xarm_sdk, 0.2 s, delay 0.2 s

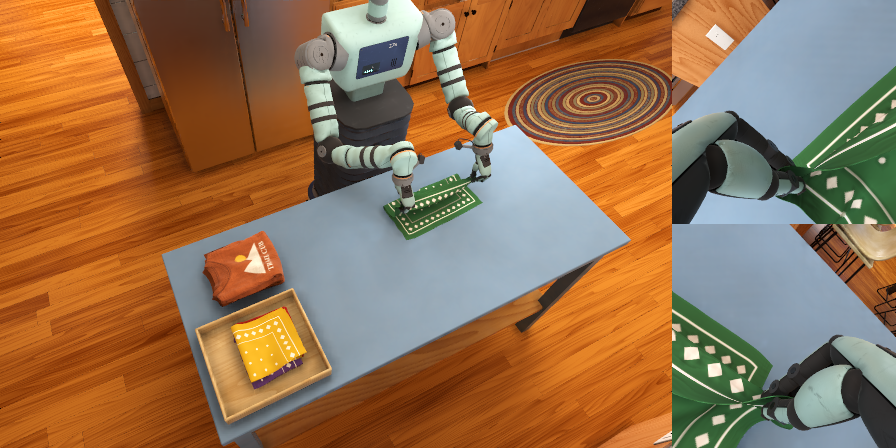R 545 -136 933, -26 4 -96, 96 -12 -27, 0, tips 13 34 105, 20 41 105, 5 40 106. L 539 145 935, -26 -4 -97, -95 -16 26, 0, tips 13 -36 105, 16 -45 106, 3 -39 106. Base. Camera 1230 -733 2098, -50 26 -82, 42 91 3
right.set_servo_cartesian([544.9, -136.4, 933.1, -164.6, -0.3, 82.7])
right.set_gripper_position(0)
right.move_thumb(13.3, 34.1, 105.1)
right.move_index(20.2, 40.9, 105.2)
right.move_middle(4.9, 40.4, 106.3)
left.set_servo_cartesian([538.5, 145.4, 935.0, 164.9, 0.2, -80.3])
left.set_gripper_position(0)
left.move_thumb(12.8, -35.8, 105.3)
left.move_index(15.9, -44.6, 106.1)
left.move_middle(3.4, -39.0, 105.7)
base.move(0.0, 0.0, 0.0)

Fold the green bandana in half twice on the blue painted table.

right.set_servo_cartesian([565.8, -136.4, 911.9, -162.0, -0.2, 81.3])
right.move_thumb(14.3, 51.4, 98.4)
right.move_index(16.2, 32.0, 101.3)
right.move_middle(4.3, 32.4, 101.9)
left.set_servo_cartesian([560.0, 145.7, 913.7, 162.2, -0.1, -78.9])
left.set_gripper_position(3)
left.move_thumb(14.6, -53.8, 98.1)
left.move_index(16.4, -29.3, 99.8)
left.move_middle(3.6, -33.0, 102.3)
base.move(0.1, 0.0, 0.0)
